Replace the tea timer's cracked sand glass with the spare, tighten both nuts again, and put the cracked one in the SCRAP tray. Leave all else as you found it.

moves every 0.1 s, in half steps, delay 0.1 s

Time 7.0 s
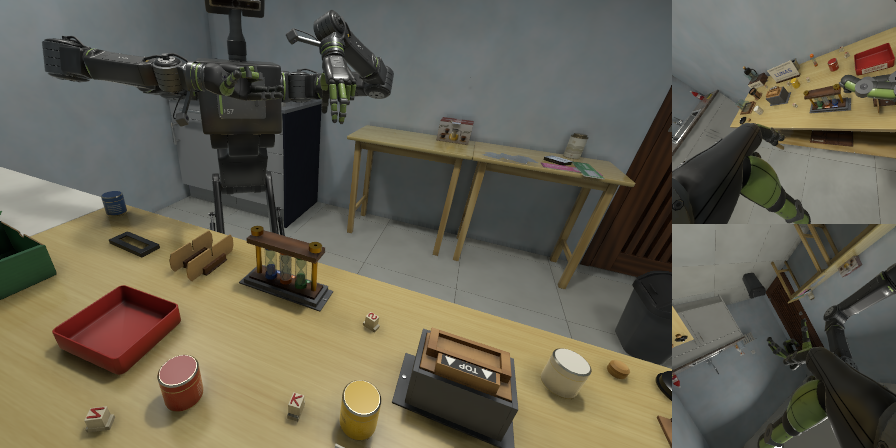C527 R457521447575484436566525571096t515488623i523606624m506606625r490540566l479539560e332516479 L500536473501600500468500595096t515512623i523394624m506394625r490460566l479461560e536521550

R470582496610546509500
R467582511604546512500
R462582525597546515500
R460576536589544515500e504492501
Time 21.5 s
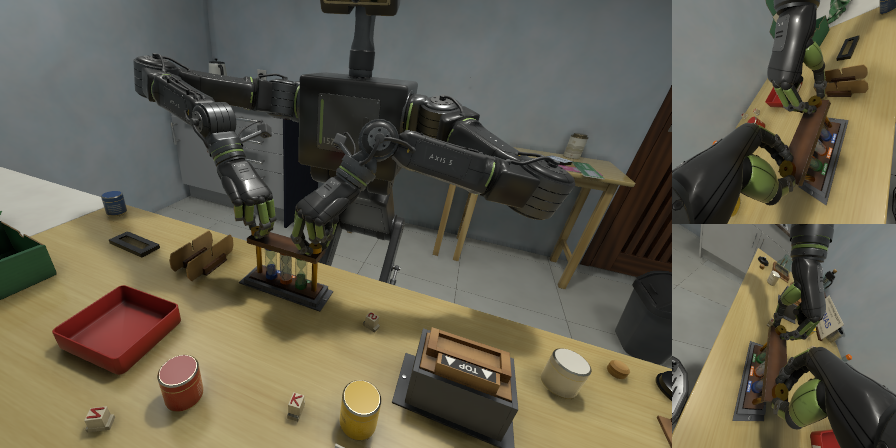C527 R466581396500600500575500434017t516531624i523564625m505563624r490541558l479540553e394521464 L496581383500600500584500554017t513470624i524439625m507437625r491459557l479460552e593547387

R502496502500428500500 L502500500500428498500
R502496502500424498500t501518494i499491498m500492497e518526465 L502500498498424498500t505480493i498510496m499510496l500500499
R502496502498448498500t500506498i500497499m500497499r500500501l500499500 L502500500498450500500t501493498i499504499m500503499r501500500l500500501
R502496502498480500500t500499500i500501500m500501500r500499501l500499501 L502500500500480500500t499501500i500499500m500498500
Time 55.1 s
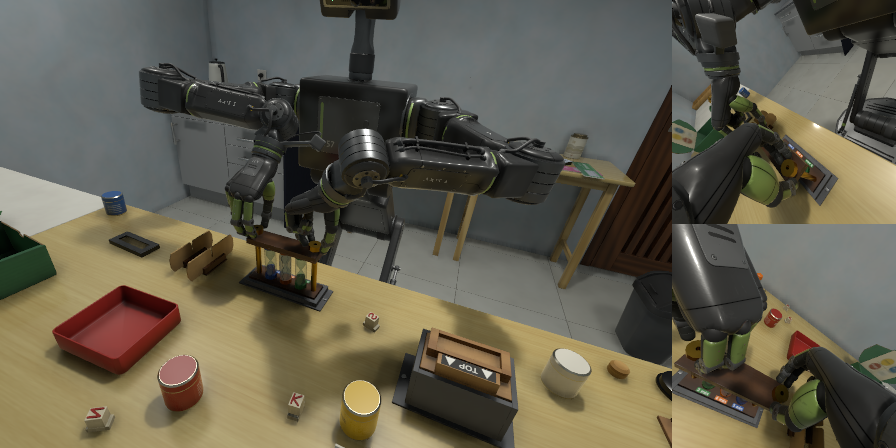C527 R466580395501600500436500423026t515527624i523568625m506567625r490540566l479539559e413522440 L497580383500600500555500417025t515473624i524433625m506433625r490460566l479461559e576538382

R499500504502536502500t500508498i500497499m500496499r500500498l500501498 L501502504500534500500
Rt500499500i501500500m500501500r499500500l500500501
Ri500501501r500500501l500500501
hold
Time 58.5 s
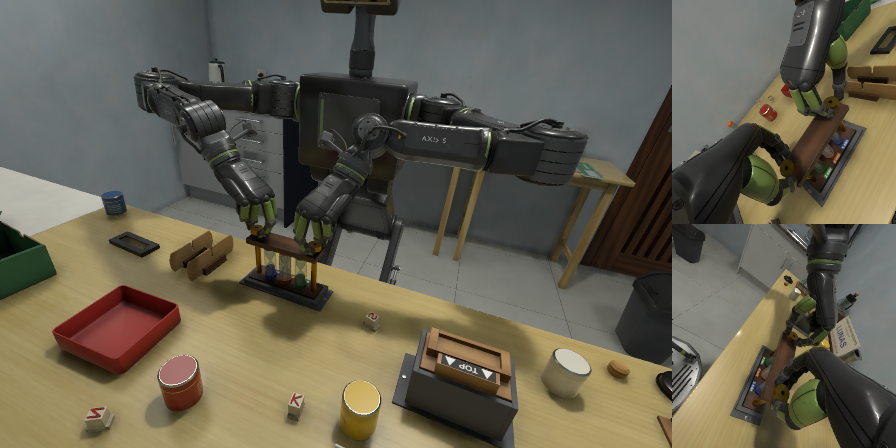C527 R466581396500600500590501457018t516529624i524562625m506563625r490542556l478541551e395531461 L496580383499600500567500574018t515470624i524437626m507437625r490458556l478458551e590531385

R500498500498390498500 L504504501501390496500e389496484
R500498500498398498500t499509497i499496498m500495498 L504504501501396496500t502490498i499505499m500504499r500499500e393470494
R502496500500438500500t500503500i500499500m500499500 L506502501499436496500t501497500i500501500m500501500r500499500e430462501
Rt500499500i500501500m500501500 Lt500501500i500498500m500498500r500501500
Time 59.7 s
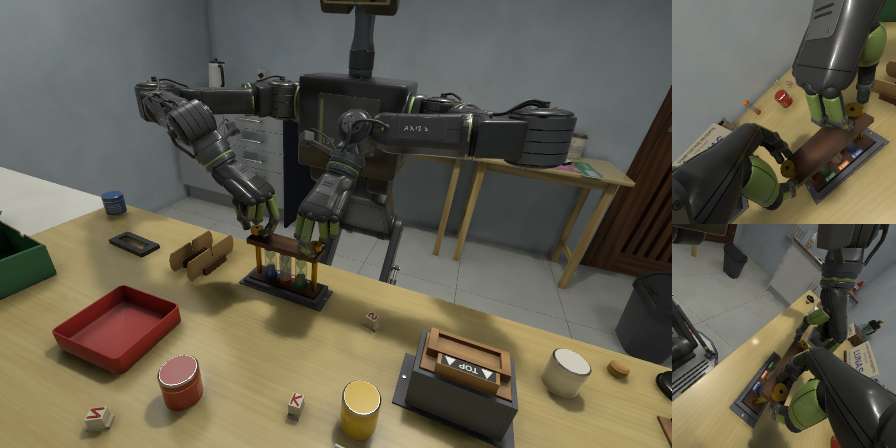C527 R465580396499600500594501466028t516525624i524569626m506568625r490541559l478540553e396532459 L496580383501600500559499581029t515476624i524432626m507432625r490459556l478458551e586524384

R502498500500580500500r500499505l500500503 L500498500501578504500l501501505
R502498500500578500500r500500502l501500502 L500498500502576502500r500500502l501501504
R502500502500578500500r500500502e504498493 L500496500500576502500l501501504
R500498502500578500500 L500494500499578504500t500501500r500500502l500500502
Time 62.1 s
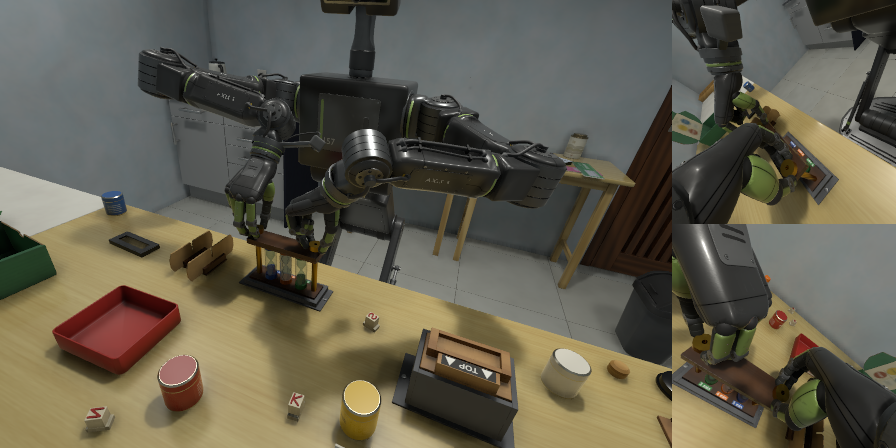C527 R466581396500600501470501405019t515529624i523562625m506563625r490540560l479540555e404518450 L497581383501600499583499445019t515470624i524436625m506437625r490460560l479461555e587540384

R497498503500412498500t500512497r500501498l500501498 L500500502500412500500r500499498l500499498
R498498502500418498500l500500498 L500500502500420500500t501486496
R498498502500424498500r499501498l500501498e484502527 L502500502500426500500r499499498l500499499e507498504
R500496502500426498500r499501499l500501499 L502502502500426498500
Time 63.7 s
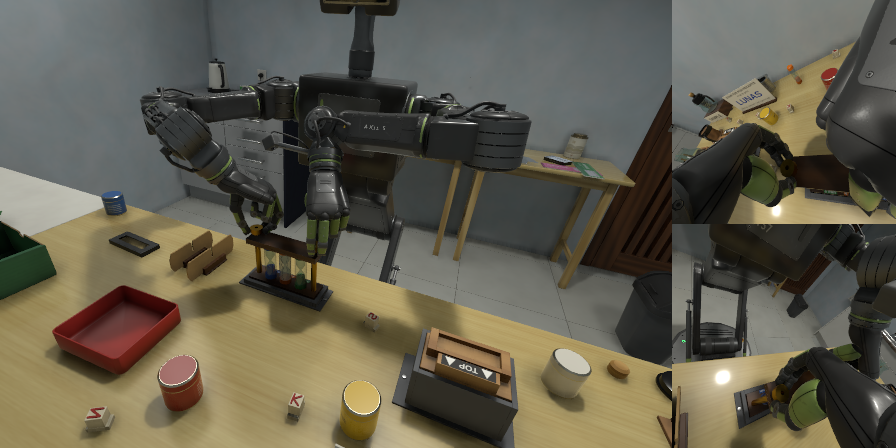C527 R466581396501600501592499539022t516527624i523564625m506565625r490543556l478542551e406537445 L496580383499600500489500599021t513472624i524435625m506437625r490457556l478458551e566526382

R502496502500574502500t500499500 L500496502502574500500i500498500
R502498502500600502500 L502496502502600500500
R502496502498606500500e453474568 L502496502502606502500
R502498502498600500500i500501500r500499501l500499501e465456558 L502496502501602504500t501500500m500498500r500501502l500501501
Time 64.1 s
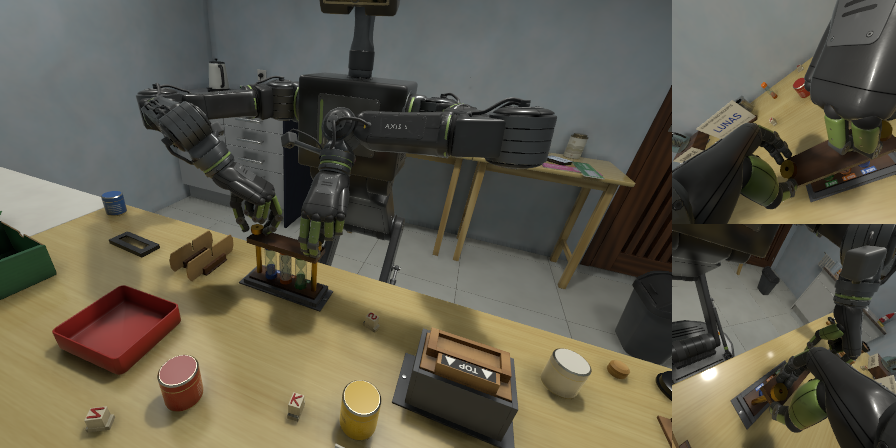C527 R466580396499600500600501495027t515525624i524567625m506568625r490543556l478542551e399536454 L496580383501600500533499594028t513475624i524432625m506433625r490457556l478458551e578524383

R502498502500588500500i500502500m500501500r500500503l500500503 L502496502499588504500r500502506l501502505
R502498502500580498500r500499504l500498505 L500496500499580504500t501500500r500501505l500502504
R502498502500578500500r500497504l500499503 L498496500502578502500r500501503l501502504
R502500502500578500500r500498505l501498504e507468495 L500496500502576502500t501500500r500500502l501502503
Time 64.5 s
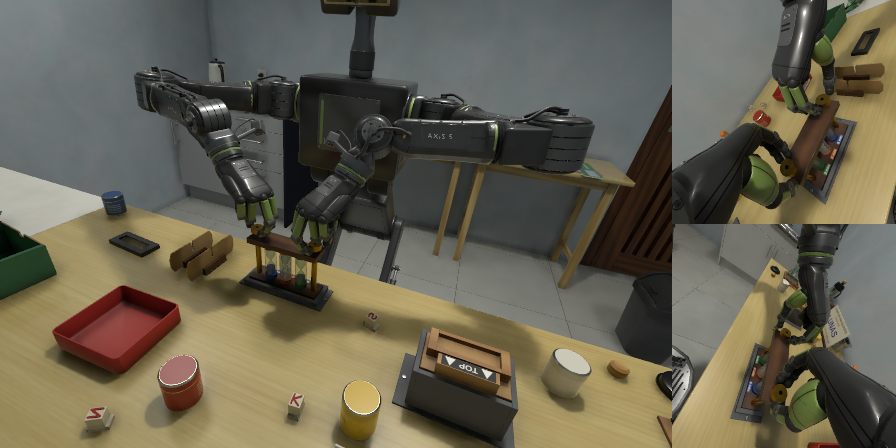C527 R466580396500600500575500433028t515525624i524568625m506568625r490542559l478541554e394528464 L497580383501600499585500552029t514475624i524432625m506431625r490459561l478460555e594527386

R502498500500578500500r500499505 L500494500499576504500r500500502l501501503
R500496500500580500500l501499503 L500496500499578504500r500500502
R500498500500582500500r500500502 L500498500500582502500r500500502e476542489
R500498498498584502500l500500501 L500498502498584500500r500500502l500500501
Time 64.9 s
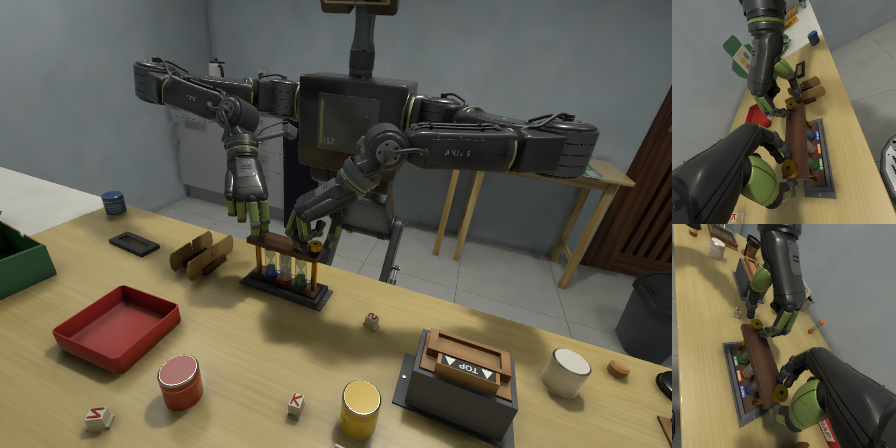C527 R466580396500600501526501403028t515525624i524568625m506569625r490540565l479539558e395523461 L496580383500600500600500497029t515475624i524432625m506431625r490459563l479462558e596530387

R500498500500596502500r500500501e554484428 L500498502498596500500e442542484
R502498500500606500500i500501500m500501500 L500496502500606502500t500501500i500499500m500499500r500501502l500499501
R502500500500612502500t500505499i500499500m500499500r500500499e580492415 L501500504500612502500t501496500i500501500m500501500r500501501
R502502502502606502500t501510498i500496499m500496499r500500497l500501498e583478426 L501500504498606502500t500498500
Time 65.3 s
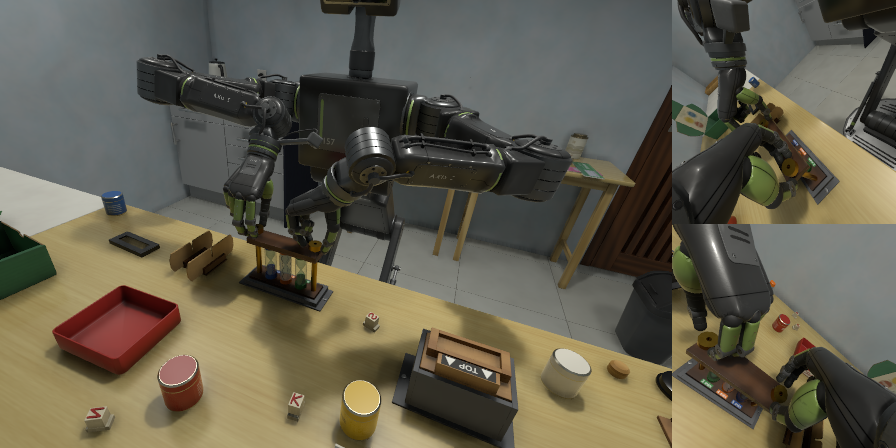C527 R466580395501600500458500409029t515525624i524569625m506569625r490540566l479539559e406521447 L496580383501600500575500434029t515475624i524432625m506431625r490459565l479461559e584538383

R502500502502566502500t501514497i499494499m500494499l501500497 L499498504500566500500t500496500m500502500
R500498502500526502500r500500497l501501497 L499496504500524500500t500501500i500499500m500499500
R499498504t501508498i499495499m500495499r500500497l501501498 Lt500496499i500501500m500501500r500500499
Rt501506499i500497499m500497499r500500497l500500498 L502498502498500500500t500501500i500500501r499500500
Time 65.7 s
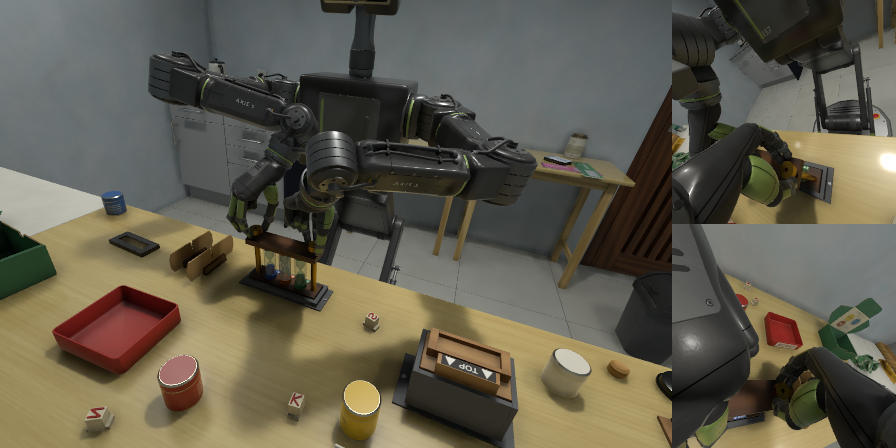C527 R466581395500600500419500441020t515531623i523566625m506566624r490540563l479539557e417518437 L496580383500600501533501406026t515473624i524432625m506432625r490460566l479461559e571539382

Rt501503500i500498500m500498500r500500497l500500498 Li500501500m500501500r500500501
Rt501502500i500499500m500499500l500500498 Lr500500501
Rt501506499i500498500m500498500r500501499l500501498e500492502 L500500502t500497501i500506500m500504501
R500500502t501511497i499495499m500496498r500501499e502484502 L498500502t500496500i500504500
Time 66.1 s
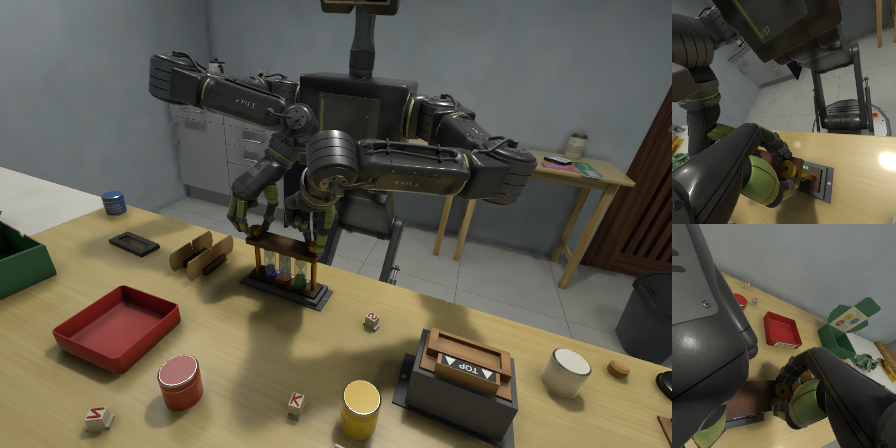C527 R466581395500600500419500441021t515530624i523566625m506566625r490540559l479540554e417518437 L497580383500600500533500406026t515474624i524433625m506433625r490460566l479461559e571539382

R500500502500498498500m500495498r500501498l500501499e501482504 L500500500498498500500t500495500i500505500m500505500
Rt501513497i499493499m500493498l500501499e501482504 L500500500t500499499i500501499m500501499
R498500502r499501498l500501499 L500500502500498500500t500493498i499503499m500504498r500500499l500500499
R500500502500498500500t502512496 Lt501488497i499506499m500506498r500500497l500500497
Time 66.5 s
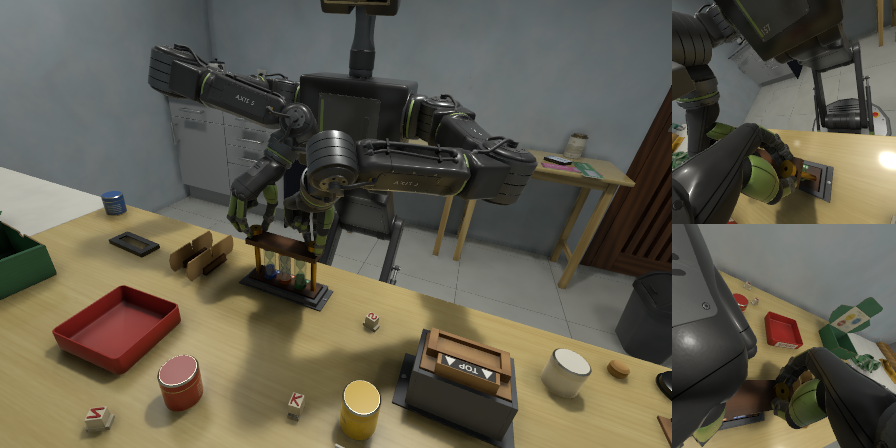C527 R466581395501600500419500441019t515531624i523565625m506565625r491541557l478541552e418515438 L496580383500600499534499406020t515472625i524437625m506436626r490460566l479461559e571539382

Rt502513496r499501499l500500499 L500498500500498500500t501485496i499507498m500507497l501500497
Lm500507497r500500497
R500500502500478500500 L500498502500478500500i499507498m500508497r500500497l501499498
R500500502500442500500 L500498502500442500500r500500497l500500498e554500505
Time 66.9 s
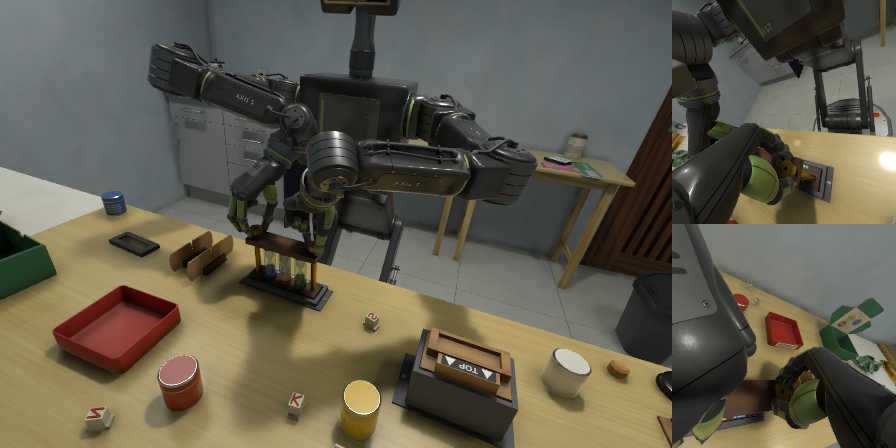C527 R466581395500600500420500440019t515531624i523565626m506565625r490542556l478542551e418514438 L496580383500600500535500406018t515470624i524438625m506436625r490460563l479461557e572539382

R502500502500416500500 L502498502500416500500r500500497l500500498
R501500504500404500500 L502500502500406500500t502486496r500500497l500500498
R501500504500402498500 L502500502500404500500e576484518
R502500502500404498500 L502500502500404500500r500499498l500499498
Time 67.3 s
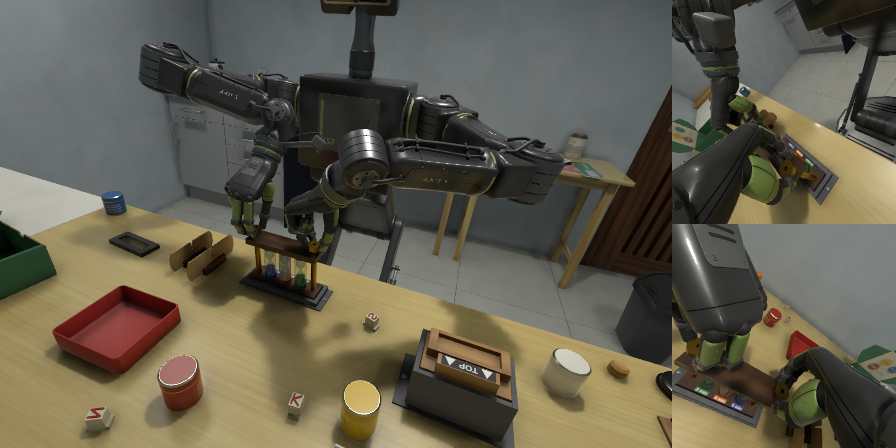C527 R466580395500600500462500407019t516531624i523565626m506564625r489542556l478542551e406515448 L496580383500600499578499438018t515470624i524438625m507436625r490460560l479460554e586539384

R502500502500408498500 L500500500502410500500
R502500502500414498500 L502500502502416500500
R502500502498424498500t500510497i500495498m500496498r500501500 L502500502500424498500t502489497i498505498m499506498r500499499l500499499
R500498500498452500500t500504499i500498499m500499499 L500500500500452500500t500496499i499502499m500502499l500500499
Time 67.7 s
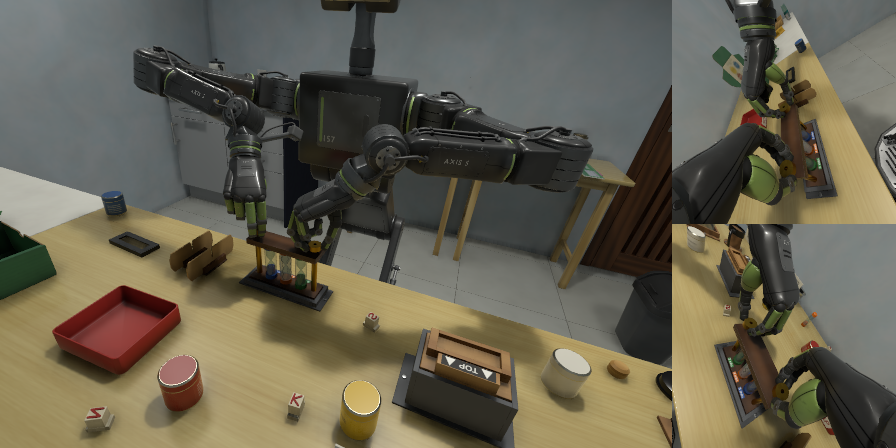C527 R466581396500600501536501407018t516531624i523564626m506564625r489542556l478542551e395518463 L496580383500600499600500507018t515470624i524438625m507437625r490459558l478459552e597533387

Rt500499500i500501500m500501500r500499500 L500500500t500501500i500499500m500499500r500500501l500500501
Rt500497500i499503500m500503500r500499500 Lt500502500i501497500m500496500r500501501
R502496502500504500500t500497500i500504500m500504500 L502498500500504500500t500504500i501495500m500495500
R502496502500532500500i500503500e504522491 L500496500500532500500
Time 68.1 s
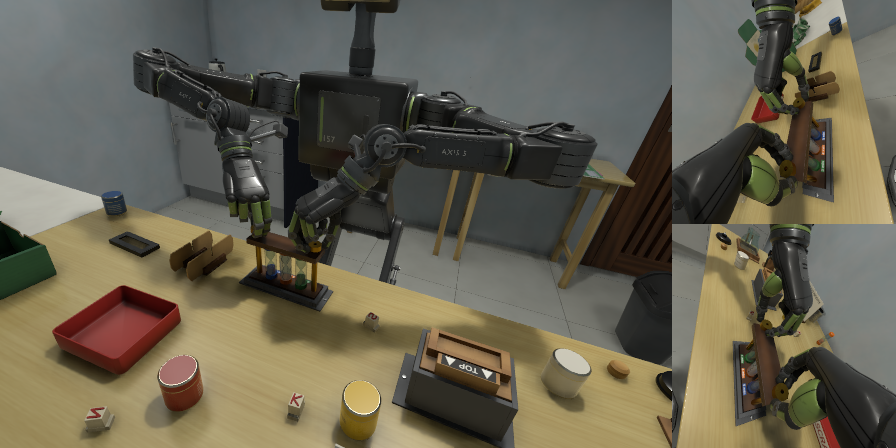C527 R466581396500600500549500413022t517528624i523566625m506566625r490542556l478542551e395518463 L496580383500600499598500522022t515472624i524436625m506435625r490459558l478459552e597533387

R502496502500564500500m500501500e509530477 L500494502500562500500i500498500
R502498502500582502500 L500494502500580500500t500501500i499498500r500500502l501501502
R500494498498588502500t499499500r500499502l500499502 L500494500500588502500t500499500l501501504
R500498498500594502500m500500501r500499504l500499503e550488431 L500498500500594502500t500499500r500499504l500500503
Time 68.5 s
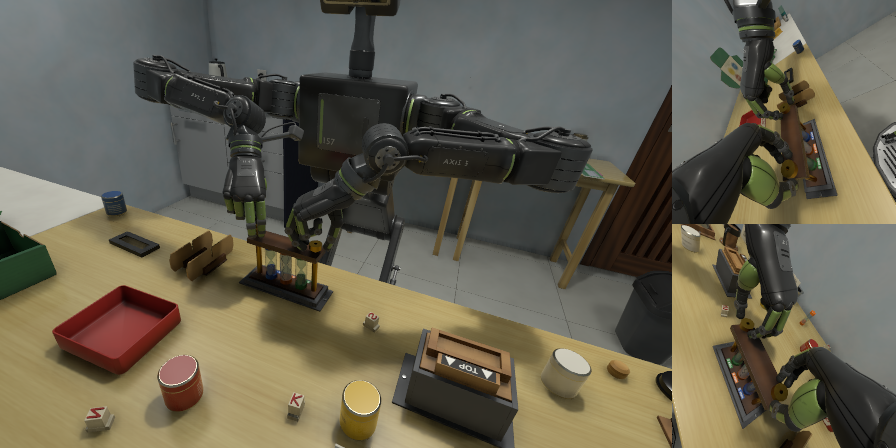C527 R466580396500600501511501401027t517527624i524569625m506568624r490542556l478542551e397522459 L496580383501600500599499483029t515475624i525432625m506431625r490460559l478459553e594535386

R500498500500598502500t499499500 L500498502500598502500t500499500r500500504l500500503
R500498500500598502500t500502500i500499500r500499508l501498507e569488425 L499498504498600502500t500497500i500501500m500501500r500500505l500501504
R502500500500596502500t500508499i500497500m500498499r500500505l501499505e576482430 L500498502498598500500t501493499i499503500m500504499r499500502l501501502
R502500502502576502500t501513497i500495499m500496498r500501500l501500501e564474450 L500498502500574500500t500497500i500501500m500502500r499500502l500501502
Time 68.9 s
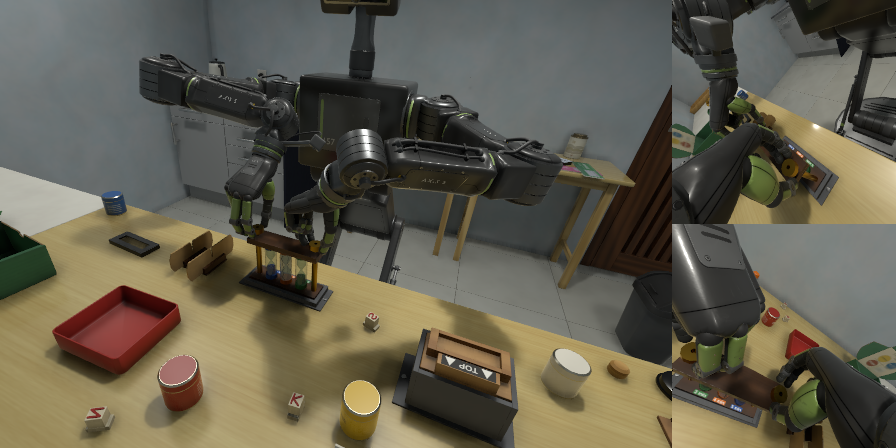C527 R466580395501600500444501417028t515525624i523568625m506569625r490540562l478540555e409520444 L496580383500600500563500422027t515474624i524432625m506431625r491460564l479460558e580539383

R500498502502540502500t500499500i501500500m500499500r500500502l501500501 L499498504500538500500t500502500m500500501r500500501
Rt500495501i500502500r500500502 Lm500499500
Rt500495501m500501501l500500502 Lt499502500
Rl500500501 Lt500501500
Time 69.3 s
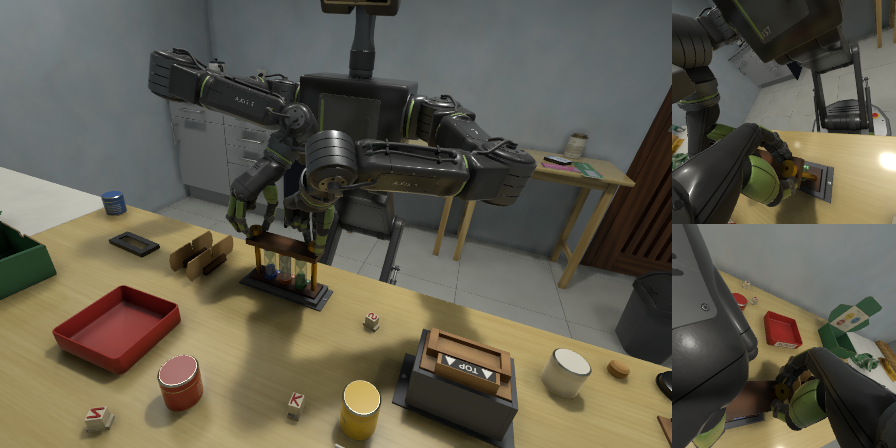C527 R466580395500600500419501442025t515527624i524567625m506567625r490540565l479539559e417517438 L496580383500600500533500405025t515473624i524433625m506433626r490460566l478461560e571539382

R502498502
Rt500506500i500496500m500495500 Lt500495500i500504500m500504500
L502500500i500499500
R500500502498498500500t500506500i500496500m500495500 L502500500500498500500i500499500m500504500
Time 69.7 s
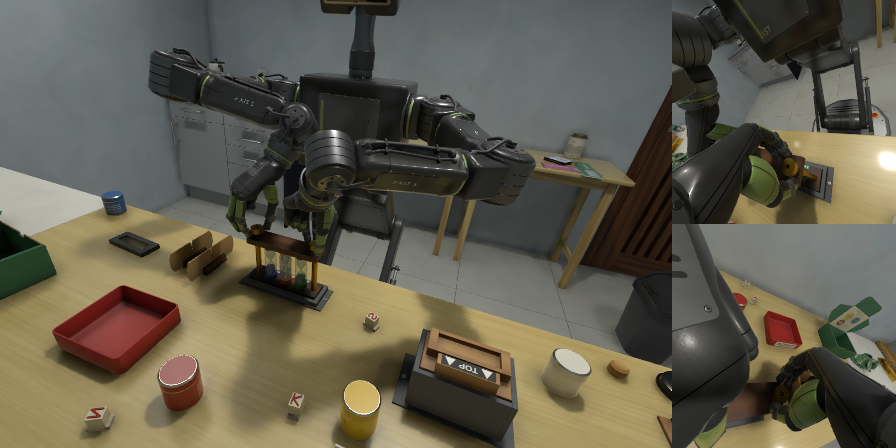C527 R466580395500600501419501442025t515526625i524567625m506566625r490541566l479539560e417517438 L496580383500600500533500406025t515473624i524433625m506434625r490460566l478461560e571539382

Rt500500499i500496500m500500499 Lt500501500i500501500m500500501
R500500502500498500500t500500499i500496500m500500499 Lt501493498i499506499m500504498r500500499l501500499
Rt500503499i500501500m500499499 L500500500500498500500t501485496i499509498m500507497r500500497l501500497
Rt501512498i499498499m500495499r500500499l500500499 Lt502483495i499509498m499509497
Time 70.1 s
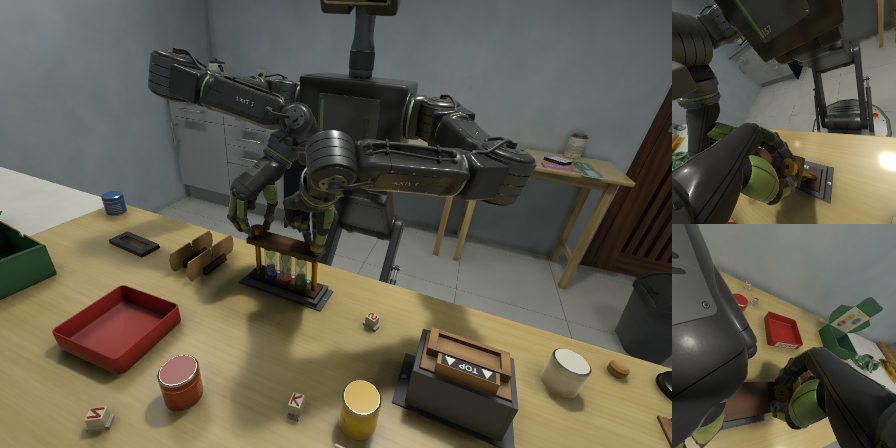C527 R466581395500600500420500441021t515527625i524562625m506564625r490541566l479539560e417517438 L496580383500600500534500406021t515470624i524433625m506435626r490460566l479461560e571539382

R500498502500498500500t501519495i499495498m500492497r500500497l501500497 L502498502498498500500t501487496i499508498m499507498r500500497l501500497
R500498502500490500500i499493498 L502498502498492500500r500500497l501500497
R500498502500456500500t501519495i499492498m499491497r500500497l501501497 L500500502500456500500r500500497e538494502
R500498502500420500500t501519494r500500497e444496551 L502500502500418500500r500500497l500500498
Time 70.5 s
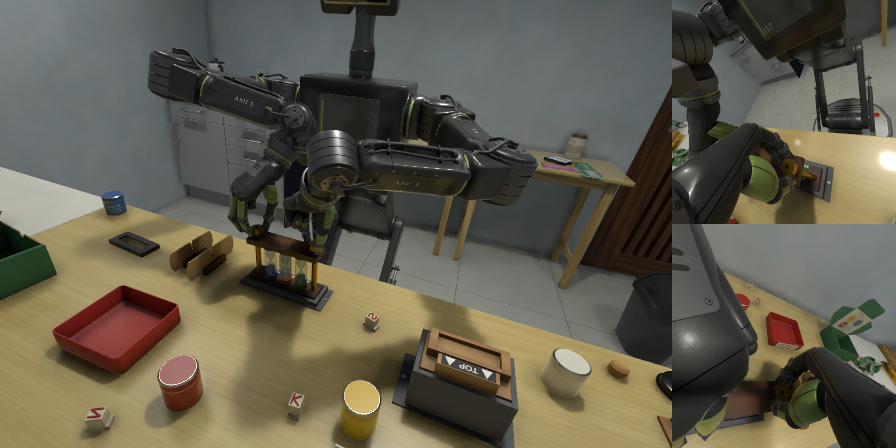C527 R466581395500600500422501438018t516530624i524563625m507563625r490540564l479539557e416517438 L496580383500600499537499407018t514468624i524434625m505436625r490460562l479461556e572539382

R499498504500400500500t501521493i499492497m499490496l500500498 L502500502500400500500t503486496i498508498r500500497l500500498
R499500504500394498500t501522493i499491497r500500497l500500498e428508579 L502500502500396500500t504484495i498509497m500506497l500499498
R499500504500400498500l500500498 L499500504502402500500t504482494i498510497m500507497r499499498
R499498504498408498500m500490496r500501497l500501498e453506568 L499500504500408500500t503481493i498511497l500499499
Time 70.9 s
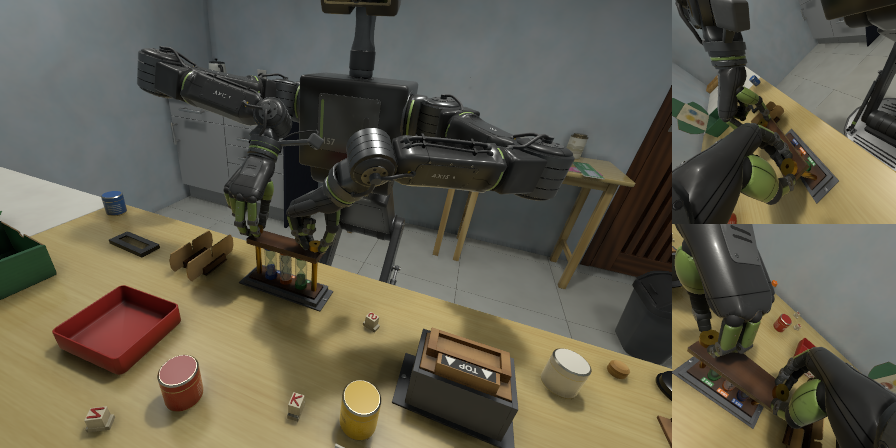C527 R466581396500600501478501403017t516530624i524562625m506563625r490540560l479540554e403517452 L497580383501600499587499451017t514468624i524435625m505438625r491460558l479461553e589536385

R500500502498414498500l500501498e468498553 L500500502500416500500l500499499
R500500502500420498500 L501500504500422500500r500499499e519494506
R500500502500426498500r500501498l500501499 L499502504500426500500
R500498500498428498500 L500502502500428500500r500498499l500499499
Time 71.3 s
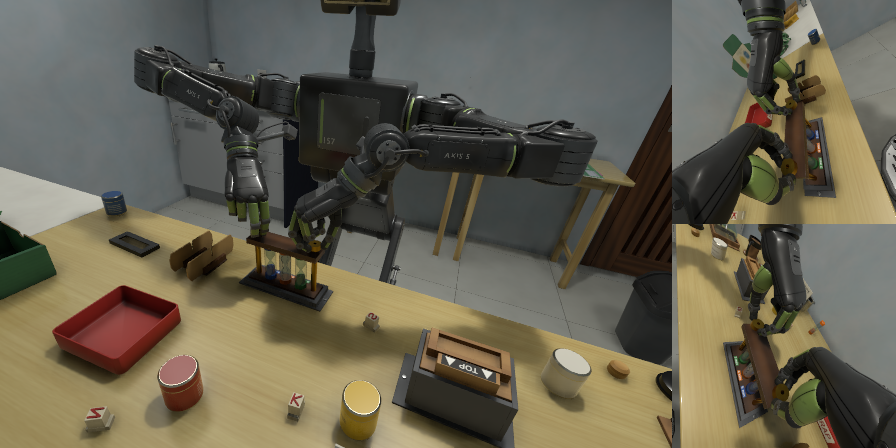C527 R466581396500600501541501409017t515530624i524562625m506563625r490541558l478541552e396517462 L497580383501600499599500512017t514468623i524435625m505438624r490459557l478459552e597532387

R500498502498430500500e494538501 L500502502500430498500
R502498500498430500500e496564489 L500504502500430498500
R502498500500422500500e506584473 L500504502501422496500
R500498500500408500500e521582459 L500504500499410496500
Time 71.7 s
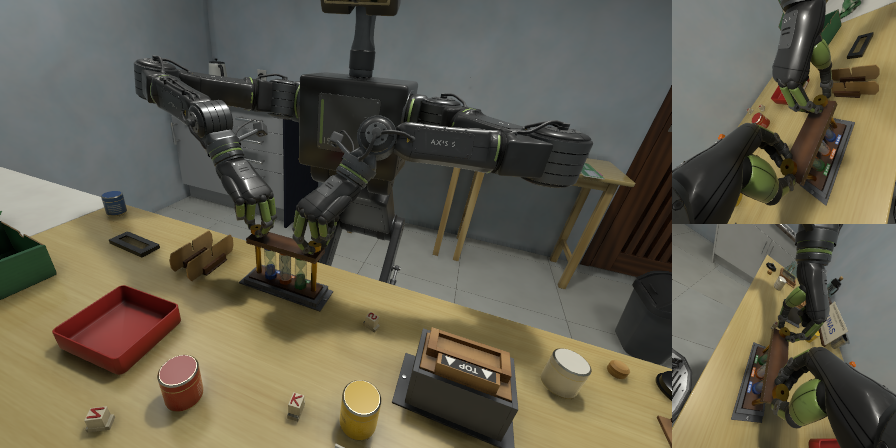C527 R466581396500600500581500441017t515530625i524562625m506563625r490542556l478542551e394525463 L497580383499600500579501561017t514468623i524435625m505438624r490457556l478458551e593532386

R500500502500398498500 L502504500499398496500
R502500502500392498500 L502504500499394496500e391500483
R502496502500406500500 L502502500499408496500e402480491
R502492502500448500500 L504498501499446496500e443466498
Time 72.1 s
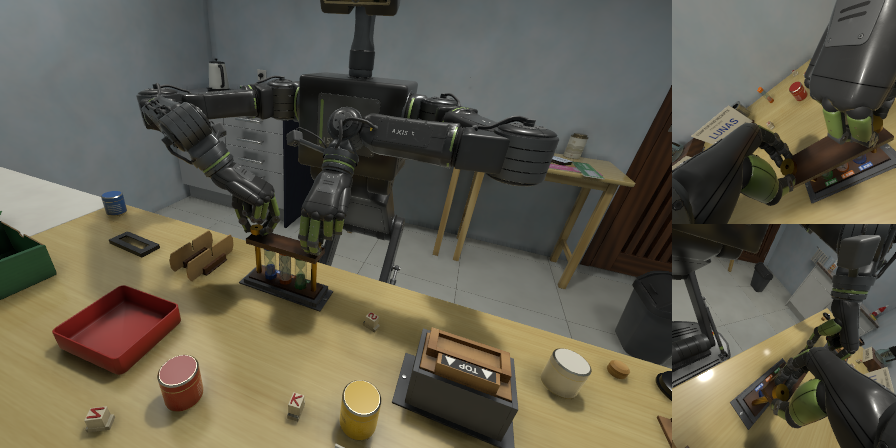C527 R465581396500600500600500509017t515530625i524562625m506563625r490542556l478542551e401537452 L496580383499600500521500598017t513469623i524435625m505438624r490457556l478458551e575531382

R502488502 L504494501e479470502
R503486503500498502500 L504488501e498476502
R503486503 L504488501e500480502
hold
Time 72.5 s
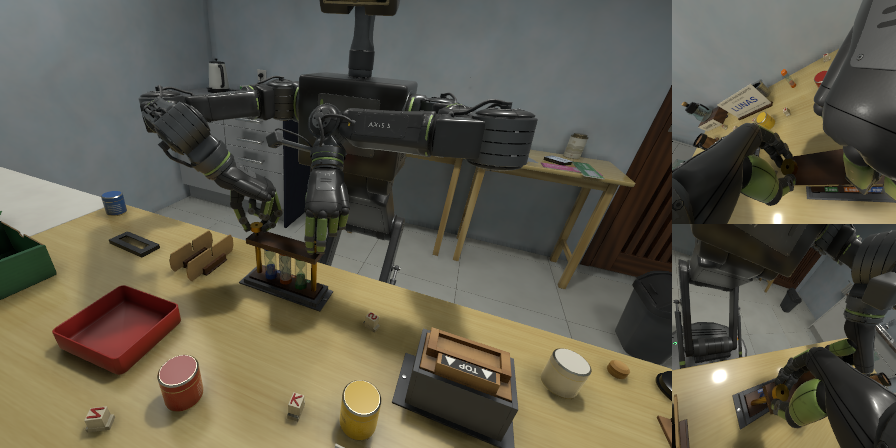C527 R465579396501600500595499531017t515530625i524562625m506563625r490542556l478542551e405537447 L496579383500600500497500600017t514468623i524435625m505438624r490457556l478458551e568525382

L502496502
L502498502500500500500
hold
hold
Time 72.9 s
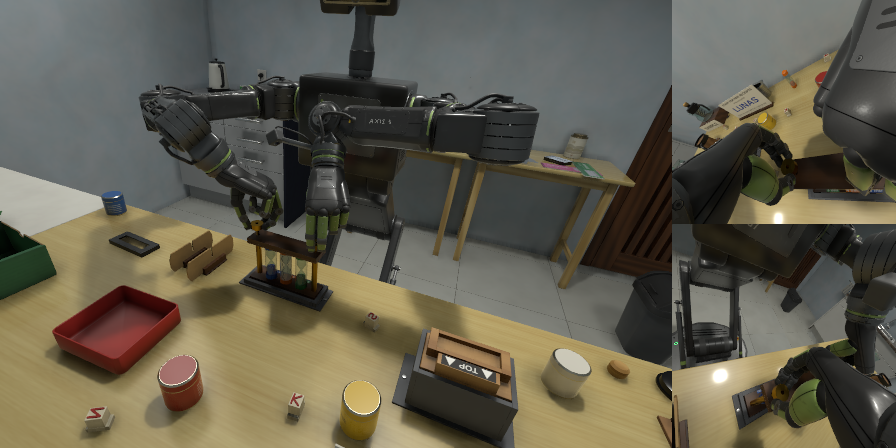C527 R466578396500600500595500531017t515530625i524562625m506563625r490542556l478542551e405536447 L497578383500600500497500600017t514468623i524435625m505438624r490457556l478458551e568523382

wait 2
L502496502
R502496502
hold
L502498502t504481494i498512496m501505498
hold
